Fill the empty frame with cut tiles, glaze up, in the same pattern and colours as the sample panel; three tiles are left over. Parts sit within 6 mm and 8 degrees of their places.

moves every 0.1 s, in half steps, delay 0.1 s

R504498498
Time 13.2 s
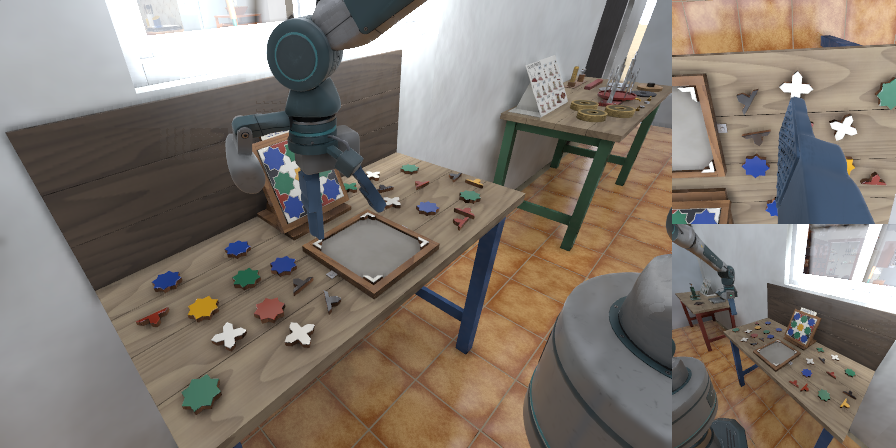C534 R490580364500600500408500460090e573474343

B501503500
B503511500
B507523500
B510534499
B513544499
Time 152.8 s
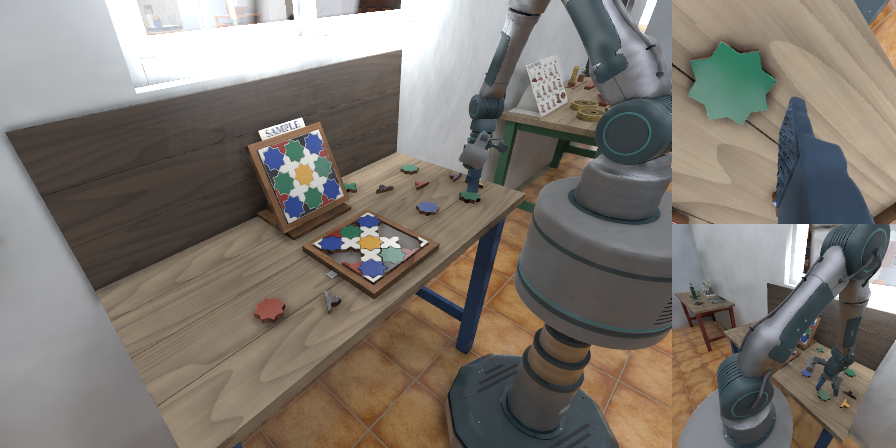C534 R602641502494598482472481406076e621489484

hold
R502498499
R502500499
R502512499
R503524501
R503532501
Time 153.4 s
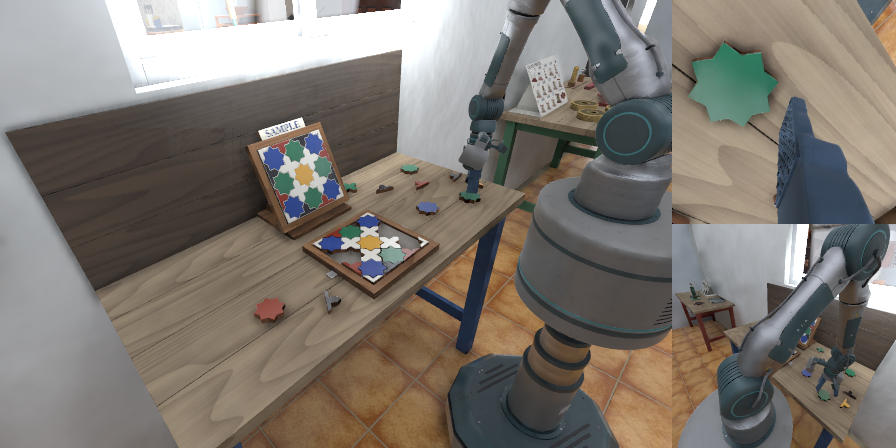C534 R602643502495598482472481406076e620491486

R502530499
R503522496
R501512497
R502506499
hold
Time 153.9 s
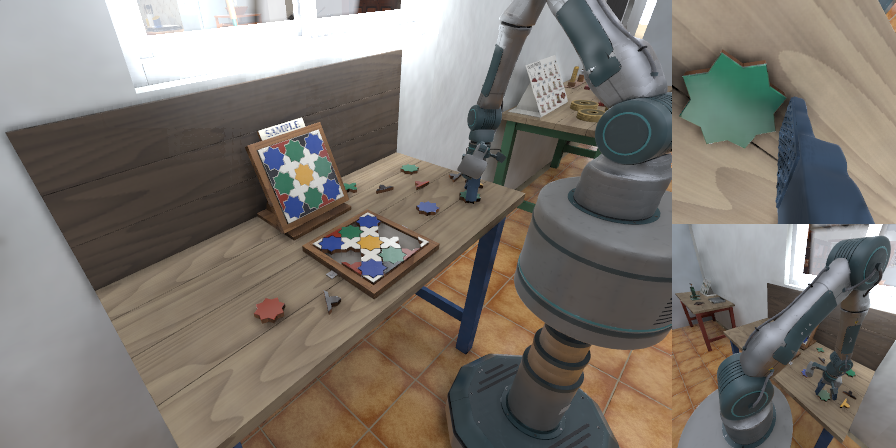C534 R603649503495598482472481406076e619495490

hold
R501498497500502500478
hold
hold
hold
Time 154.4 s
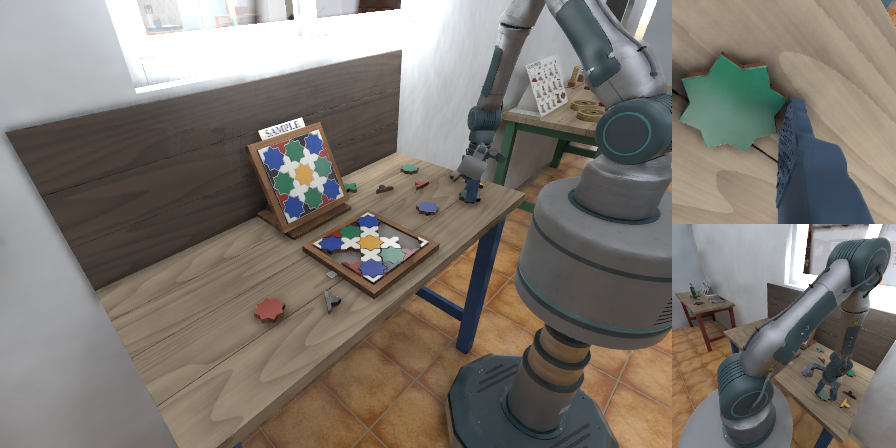C534 R603650503494598482471481406065e619495490

hold
hold
R499496498
R499488498
R499478498
R495462494
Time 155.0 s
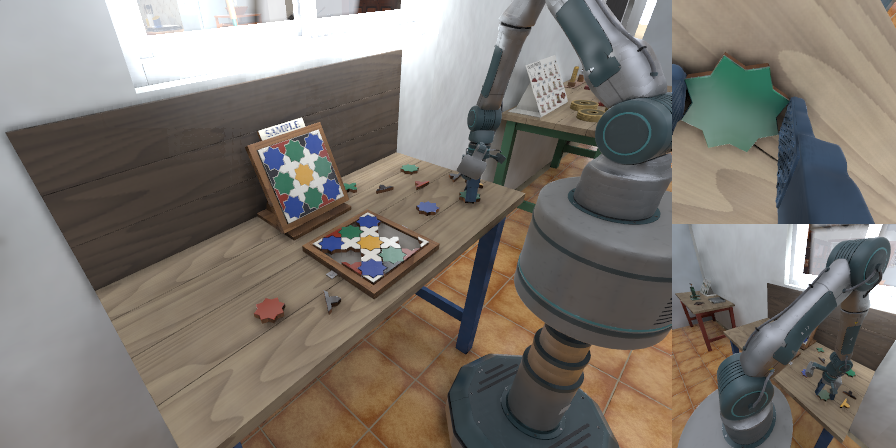C534 R602648503494598482471481406064e619494488

R485450487
R464448475
R444456460500502500500
R427468448500504500500
R417480442500504500500
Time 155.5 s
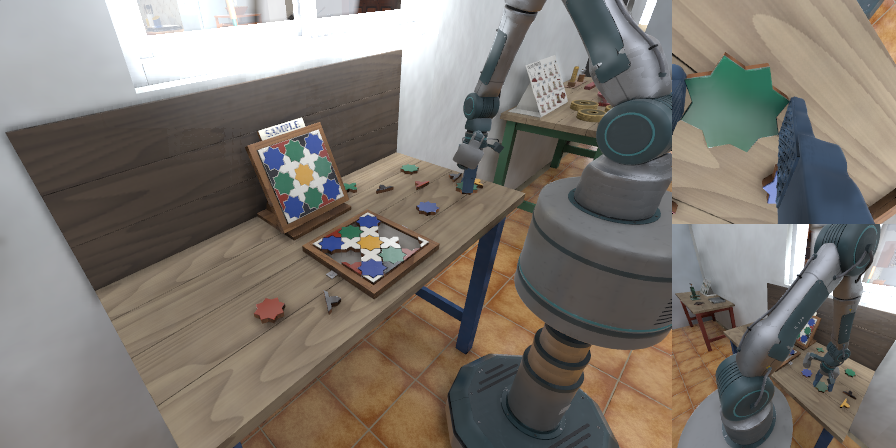C534 R593637496495598482470482406064e615486476

R414490439499504503500
R411496438499504503500
R411498438499504503500
R411498438499504503500
R412498440499506503500
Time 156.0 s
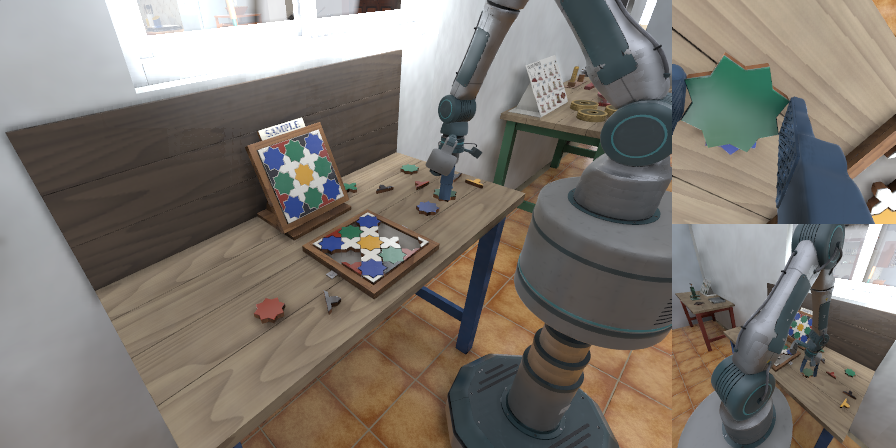C534 R570636480494598483467482407064e602486464

R414498439
R412498440499504503500
R412498440499504503500
R412498440498506501500
R414500441
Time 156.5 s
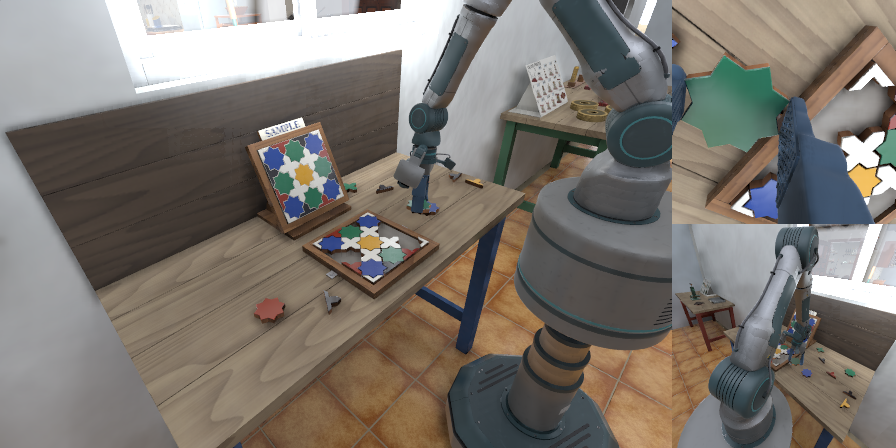C534 R547636464493598483463482409064e590489453

R421506445499504503500
R430510451499504503500
R447514463
R464516475501502502500
R480514485
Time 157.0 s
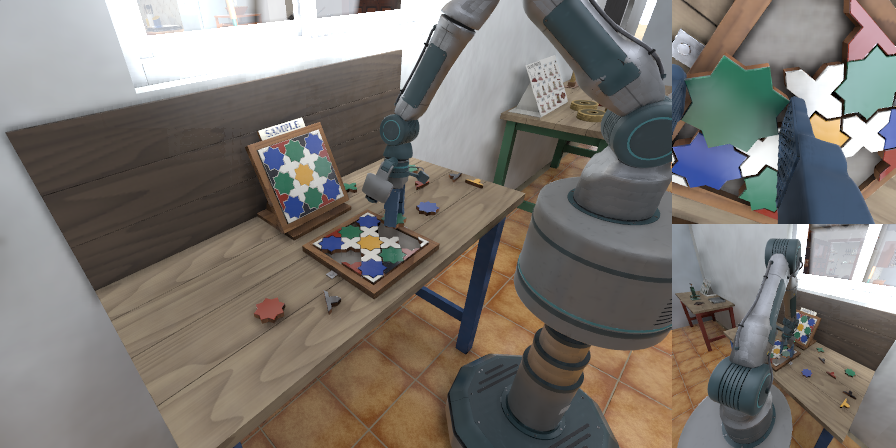C534 R529639452493598483460481410064e581495447

R489508492
hold
hold
R502498499
hold
hold
